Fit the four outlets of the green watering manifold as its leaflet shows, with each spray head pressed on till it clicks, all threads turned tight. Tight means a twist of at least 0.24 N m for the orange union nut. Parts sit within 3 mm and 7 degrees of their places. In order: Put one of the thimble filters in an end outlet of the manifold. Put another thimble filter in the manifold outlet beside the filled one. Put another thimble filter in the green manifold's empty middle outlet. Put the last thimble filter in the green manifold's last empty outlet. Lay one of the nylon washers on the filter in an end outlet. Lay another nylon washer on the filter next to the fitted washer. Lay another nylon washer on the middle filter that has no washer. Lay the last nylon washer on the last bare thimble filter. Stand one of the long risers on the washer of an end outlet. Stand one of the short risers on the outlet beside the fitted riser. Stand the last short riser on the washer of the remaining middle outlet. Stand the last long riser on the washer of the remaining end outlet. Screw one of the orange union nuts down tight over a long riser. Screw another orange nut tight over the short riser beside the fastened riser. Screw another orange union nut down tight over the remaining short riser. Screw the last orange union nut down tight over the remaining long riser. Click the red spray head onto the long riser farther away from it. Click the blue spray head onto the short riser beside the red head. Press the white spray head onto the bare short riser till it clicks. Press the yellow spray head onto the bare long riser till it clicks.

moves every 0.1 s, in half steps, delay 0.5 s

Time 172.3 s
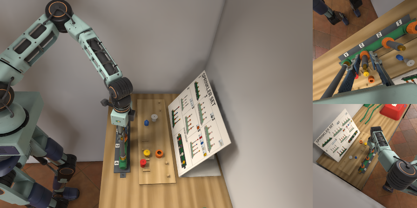C546 R478703397500600500526500597034e419598451

R500500500500452500500e501494497
R500498500502410499500
R500498500502392499500e500470480
R500500500500390500500
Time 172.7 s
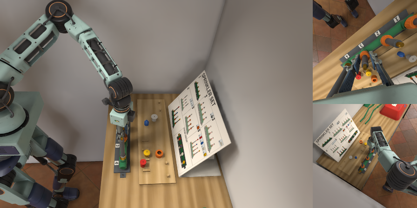C546 R478703397500600500530500595034e419598452

R500500500500388500500
R500498500500386500500e502466475
R500500500500388500500
R501500502500388500500e504470474
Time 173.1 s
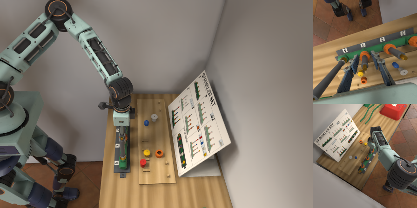C546 R478703396500600500486500599046e420596451

R500500500501388502500
R499500498501390502500
R500498500502388499500e503468466
R500498500502388499500
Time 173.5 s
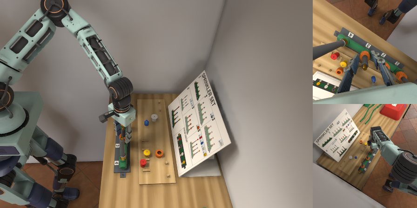C546 R478703397500600500411500545046e420587444

R500500500500388500500
R502500499500388500500
R500500500500388500500e504476463
R500500500500390500500
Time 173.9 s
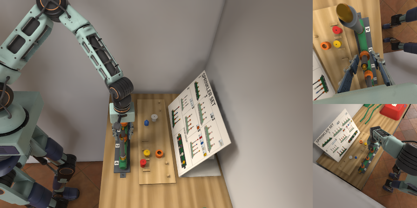C546 R478703396499600500404499474046e421582439

R500500500500388500500
R500498500500388500500
R500498500501388502500e503482462
R500500500501390502500
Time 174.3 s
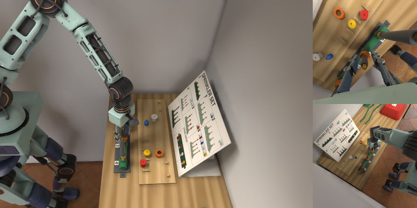C546 R478703396500600500466500406046e422574428

R500500500500390500500
R500500500500390500500e503484462
R500500500500388500500
R501500502500388500500
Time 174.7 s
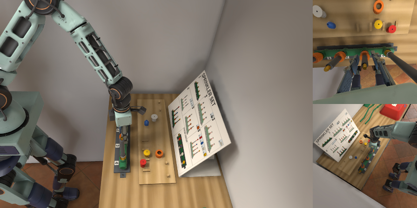C546 R478703396500600500539500408046e422570421

R500500500502388499500e504490463
R500500500503390501500
R500500500500390500500
R502500499500396500500
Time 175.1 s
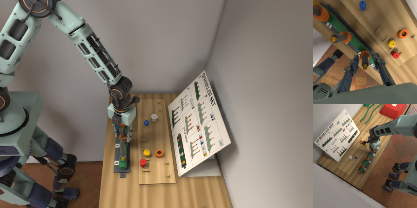C546 R478703396499600499595500467046e423566413

R500500500500436500500
R500498500500478500500
hold
hold
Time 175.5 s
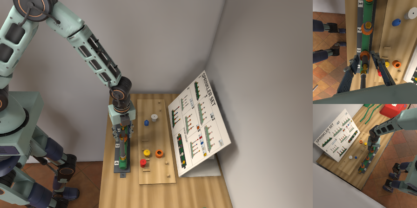C546 R478703397499600500587501550046e424564404

R500502500500502500460
R500502500500500500460
R500500500500500500460
R501500502500500500464
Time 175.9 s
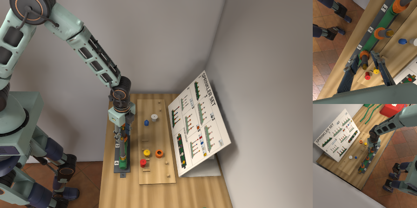C546 R478703397500600500561501580046e425563399

hold
hold
R500500500500508500500
R500500500500548500500
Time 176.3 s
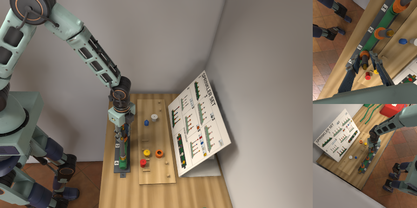C546 R478703396499600499561501579035e425563399

R500500500500590500500e495504535
R501500502500606500500
R501500502500610500500
R501500502500612500500e494510542
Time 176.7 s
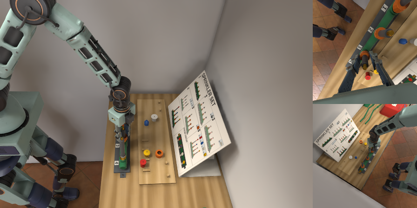C546 R478703396499600499562501579034e425564399

R501500502500612500500
R501500502499612498500
R501500502498612501500
R501500502498612501500e495518548
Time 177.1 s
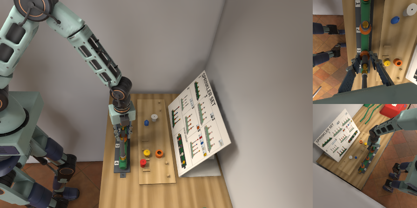C546 R478703396499600500597501525034e425564405

R500500500499614498500
R500500500499610498500
R500500500498612501500e495524548
R500500500498612501500
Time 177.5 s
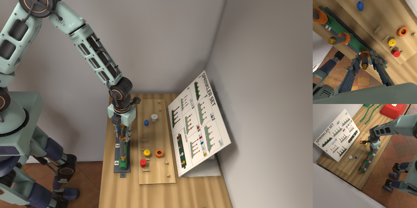C546 R478703396499600500583501444034e423567413

R500500500498612501500
R500500500498612501500e495530548
R500500500497612499500
R500500500498610501500
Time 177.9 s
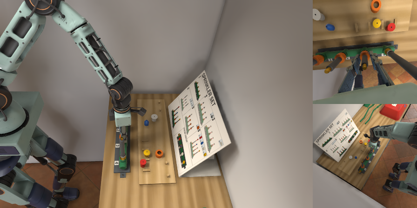C546 R478703396499600500512500401034e423570421

R500500500498612501500e496536541
R500500500498614501500
R500500500498614501500
R500500500498612501500e496538537
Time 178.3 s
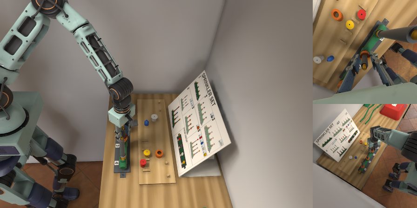C546 R478703396499600501434500425034e422576431

R500502500498610501500
R500502500499612503500e498538531
R500502500499612503500
R500502500498612501500e498536525
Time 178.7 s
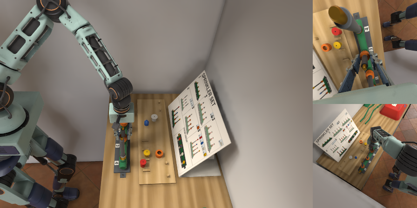C546 R478703397500600500400500500034e421582439

R500502500500612500500
R500502500500612500500e500534520
R500502500500606500500
R500502500500564500500
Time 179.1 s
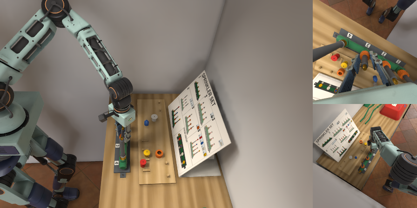C546 R478703397500600500433500575034e420590446

R498502501500524500500
hold
hold
R500500500500500500511
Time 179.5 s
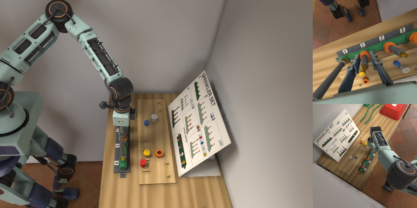C546 R478704397500600500511500599034e420597451

hold
hold
hold
R499500498500492500500
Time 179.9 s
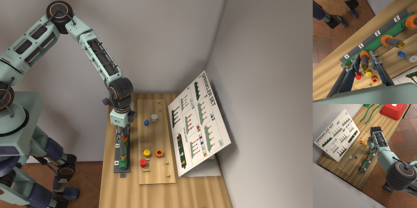C546 R478704397500600500530500595034e419599452

R500500500500454500500e500492496
R500500500500412500500
R500500500500392500500e504474483
R499500498500388500500
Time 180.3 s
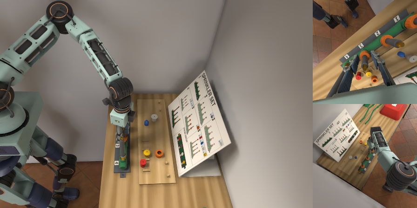C546 R478704397500600500530500595046e419599452

R500500500500386500500
R501498502501388502500e503470477
R500498500501388502500
R500500500500388500500e502470473
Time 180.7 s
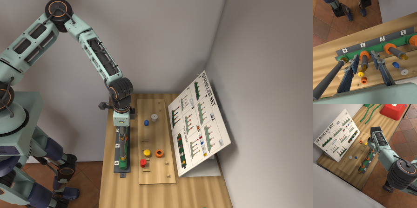C546 R478704397500600500486500599046e420597451

R500500500502388499500
R500500500502388499500e504468470
R500500500500388500500
R500500500500388500500
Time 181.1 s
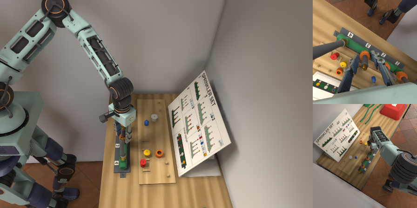C546 R478704396499600500416499555046e420590446

R500498500500388500500e504470463
R500498500500388500500
R500500500500388500500
R500500500501390502500e505476461
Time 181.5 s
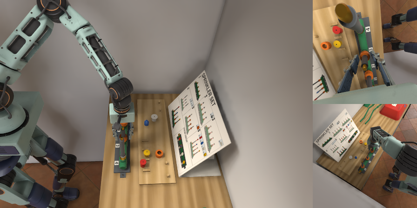C546 R478704396500600500407500463046e421581438

R500500500501388502500
R501500502500388500500
R502498499500388500500e502480460
R499498498500390500500
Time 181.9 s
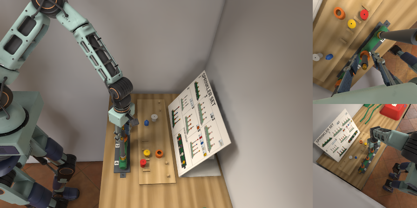C546 R478704397500600500456500410046e422576431

R500500500500388500500
R500500500500388500500e508486462
R500500500501388502500
R500500500501390502500
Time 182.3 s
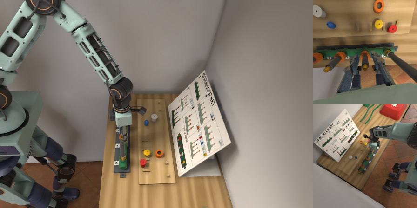C546 R478704396499600499548500412046e423570420

R502500499502388499500e503490462
R500500500502388499500
R498500501500390500500
R500498500500398500500
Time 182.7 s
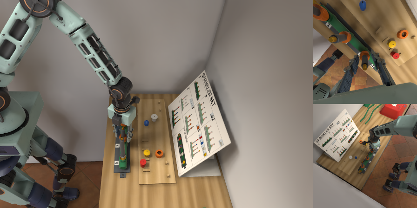C546 R478704396499600499595500468046e424567413

R500500500500436500500
hold
hold
hold
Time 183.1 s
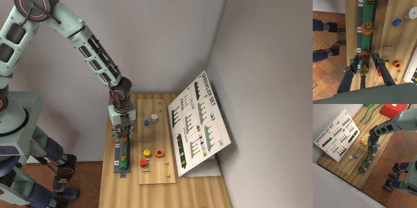C546 R478704397499600500587501550046e425565405

R500500500500500500460
R500500500500500500460
R500500500500500500460
R500500500500500500465
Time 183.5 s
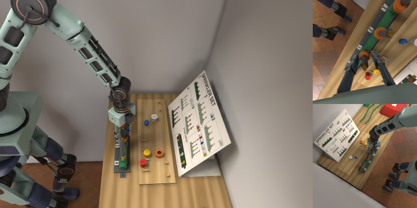C546 R478704397500600499561501579046e425564399

hold
hold
R500500500500508500500
R500500500500548500500e498502520
R500500500500590500500
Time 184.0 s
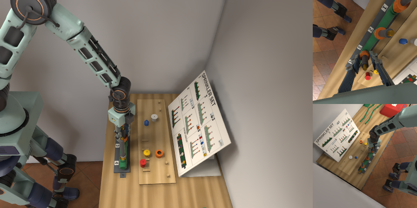C546 R478704396500600499561501579035e425564399

R500500500500608500500
R500500500500610500500e496510541
R500500500500610500500
R501500502500610500500
